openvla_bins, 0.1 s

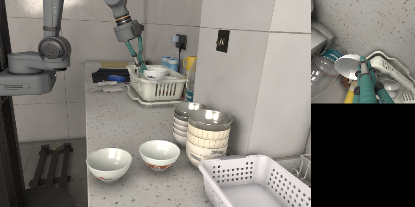R -57 -145 1044, 33 88 35, -93 37 -5, 6. Camera 394, 5 -95 -31

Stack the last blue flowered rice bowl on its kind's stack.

129 119 144 129 129 128 1
